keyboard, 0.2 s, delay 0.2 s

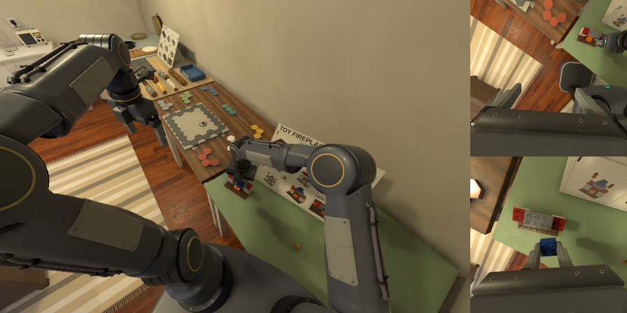R 26 654 404, 0 100 0, 95 0 -32, 30. L -263 362 391, 0 100 0, 91 0 -42, 110. Base. Camera 764, 0 76 65, 100 0 0

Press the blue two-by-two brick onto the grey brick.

R> f6 w17 e6 x30
